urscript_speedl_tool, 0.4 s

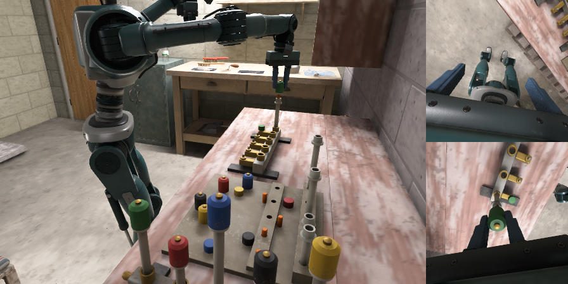R 247 229 1044, -1 100 0, -98 0 -18, 29. L -90 69 1168, 0 100 0, 25 0 -97, 110. Base. Camera 458, 0 40 92, 100 0 0

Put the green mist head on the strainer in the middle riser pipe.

speedl(in_tool([0.001, 0.002, 0.071, 0.00, 0.00, 0.00]), a=5) # right
rq_move(253) # right
speedl(in_tool([0.000, 0.000, 0.000, 0.00, 0.00, 0.00]), a=5) # left
rq_move(0) # left
set_base([0.000, 0.000, 0.000])
